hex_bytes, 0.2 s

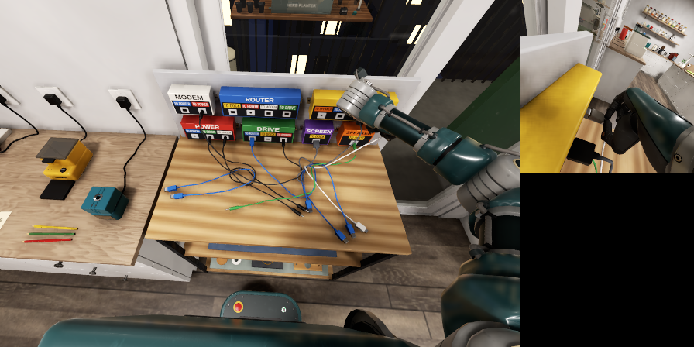R 380 499 474, 23 94 24, 97 -20 -14, 0, tips 15 37 107, 19 52 109, 7 45 62, -10 43 55, -22 42 50. Base. Head 3 57. Camera 665, 0 84 54, 100 0 0

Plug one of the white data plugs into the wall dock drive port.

81A7F97D67FD88A800FFF80A82A7E380C7D57E1800800800800800800800800800800800800800800
